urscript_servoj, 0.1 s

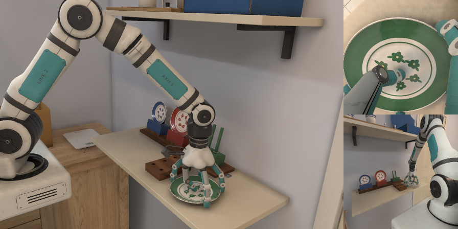R joints 29 26 108 0 47 -28, 507 -243 17, 0 0 -100, 100 -2 0, 95, tips 0 -2 143, 79 -26 146, 48 66 146, -49 67 146, -83 -27 145. Torso joints 671. Base. Camera -74 -838 534, 59 74 -32, 79 -61 4
servoj([0.4995, 0.4475, 1.8829, -0.0001, 0.8125, -0.4802])
rq_move(101)
set_thumb([0.000, -0.002, 0.143])
set_index([0.079, -0.026, 0.146])
set_middle([0.048, 0.066, 0.146])
set_ring([-0.049, 0.067, 0.146])
set_little([-0.083, -0.027, 0.145])
set_torso([0.671])
set_base([0.000, 0.000, 0.0000])

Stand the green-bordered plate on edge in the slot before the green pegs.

servoj([0.5000, 0.4271, 1.8832, 0.0017, 0.8284, -0.4820])
rq_move(127)
set_thumb([0.000, -0.002, 0.144])
set_index([0.069, -0.022, 0.149])
set_middle([0.045, 0.061, 0.147])
set_ring([-0.043, 0.060, 0.148])
set_little([-0.077, -0.024, 0.147])
